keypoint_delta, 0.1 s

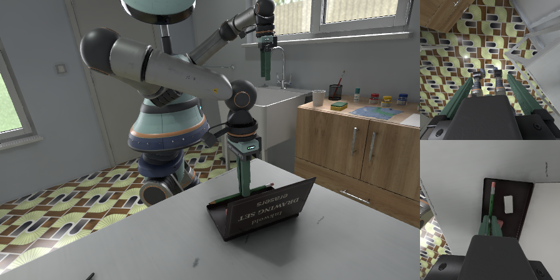R 52 338 499, 0 100 1, 34 1 -94, 6. L 198 140 948, 0 100 0, -2 0 -100, 80. Camera 384, -4 38 93, 100 9 0

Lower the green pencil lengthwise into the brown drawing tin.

R503517498501500496497499506 L500500500
